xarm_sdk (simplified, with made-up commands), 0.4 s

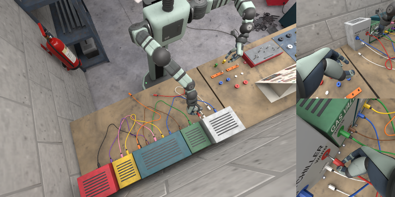R 638 -52 140, 45 63 -63, 1 -72 -70, 5, tips 16 27 104, 13 50 105, 5 38 52, -9 36 47. L 415 292 251, -5 -59 -81, -100 9 -1, 12, tips 12 -22 104, 13 -57 105, 6 -36 62, -8 -34 55. Base. Camera 745 -391 1092, -35 8 -93, 41 91 -8
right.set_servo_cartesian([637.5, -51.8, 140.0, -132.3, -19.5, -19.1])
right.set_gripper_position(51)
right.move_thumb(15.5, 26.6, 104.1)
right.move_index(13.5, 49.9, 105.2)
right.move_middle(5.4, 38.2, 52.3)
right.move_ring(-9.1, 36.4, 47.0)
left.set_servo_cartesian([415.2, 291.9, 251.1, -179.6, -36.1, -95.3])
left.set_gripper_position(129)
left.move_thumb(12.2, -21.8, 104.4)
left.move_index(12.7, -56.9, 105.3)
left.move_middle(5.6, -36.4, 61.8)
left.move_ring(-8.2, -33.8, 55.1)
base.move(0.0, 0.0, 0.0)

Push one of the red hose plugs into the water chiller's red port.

right.set_servo_cartesian([645.6, -55.4, 142.1, -132.3, -19.5, -19.1])
right.set_gripper_position(0)
right.move_thumb(16.1, 37.8, 100.7)
right.move_index(15.2, 38.7, 101.1)
right.move_middle(5.4, 38.3, 52.3)
right.move_ring(-9.1, 36.5, 47.0)
left.set_servo_cartesian([415.2, 291.8, 251.1, -179.7, -36.1, -95.3])
left.set_gripper_position(131)
left.move_thumb(12.0, -21.5, 104.4)
left.move_index(12.6, -56.6, 105.3)
left.move_middle(5.6, -36.5, 62.0)
left.move_ring(-8.4, -34.3, 54.7)
